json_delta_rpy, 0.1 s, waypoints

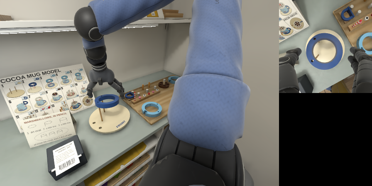R 525 -461 179, 19 -23 -95, -82 -57 -2, 148, tips 0 -86 177, 15 84 178, -15 84 178. Base. Head -60 32. Camera 99 -84 527, 43 -73 -53, -86 -51 0

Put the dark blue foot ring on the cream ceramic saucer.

{"arm": {"position": {"x": 4.8, "y": -4.2, "z": -6.0}, "rotation": {"roll": 7.2, "pitch": 5.4, "yaw": 1.7}, "grip": 0.96, "thumb": {"thumb_x": 0.0, "thumb_y": 0.7, "thumb_z": 0.1}, "index": {"index_x": 0.0, "index_y": -0.1, "index_z": 0.1}, "middle": {"middle_x": 0.0, "middle_y": -0.1, "middle_z": 0.1}}, "base": {"forward": -0.1, "left": 0.0, "turn_left": 0.0}, "head": {"pan": 0.4, "tilt": 0.0}}
